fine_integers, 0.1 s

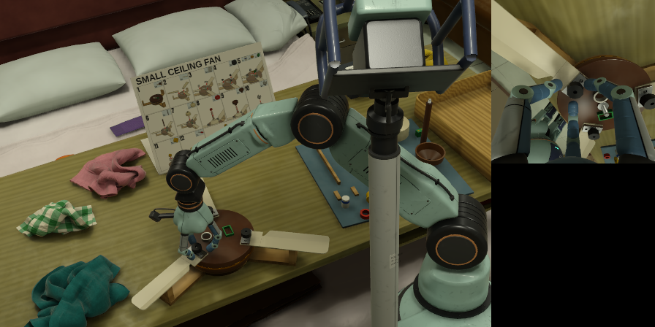R 355 446 91, -1 0 -100, 58 -82 0, 40, tips 0 -28 147, 24 14 147, -24 14 147. Base. Camera -707 728 1290, 70 -28 -65, -42 -91 -6
35524,44611,9140,29905,9545,-98,3979,0,-2773,14674,2436,1393,14658,-2409,1408,14680,0,0,0

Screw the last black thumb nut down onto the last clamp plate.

35846,44646,9140,26779,16428,-57,2729,0,-2376,14525,1998,1142,14459,-1849,1105,14475,-22,-9,2
